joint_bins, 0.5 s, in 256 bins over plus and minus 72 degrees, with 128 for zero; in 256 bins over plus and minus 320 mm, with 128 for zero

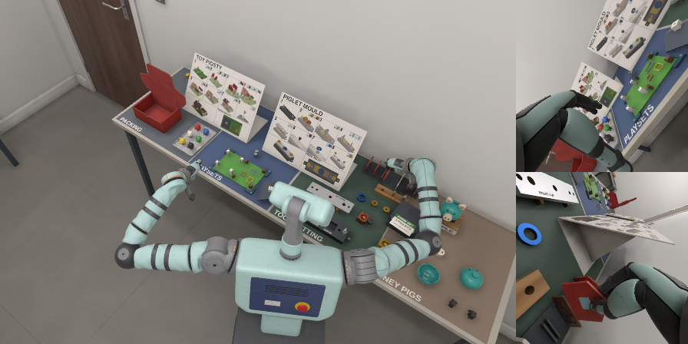R joints 51 72 -8 80 118 -82 -39, 632 -417 121, 41 -10 -91, 45 89 10, 0, tips 13 33 104, 16 45 105, 4 45 105. L joints -15 79 50 130 95 -66 20, 461 401 169, 40 15 -91, -85 44 -30, 81, tips 13 10 103, 18 -89 104, 3 -90 105. Torso joints 133. Base. Camera -442 64 1420, 60 5 -80, 11 -99 2

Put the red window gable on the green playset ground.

109 142 134 179 113 147 168 0 128 128 128 128 128 128 128 128 128 128 128 128 128 128 128 128 255 128 128 128 128 128 128 128 128 128 128 128 128 128
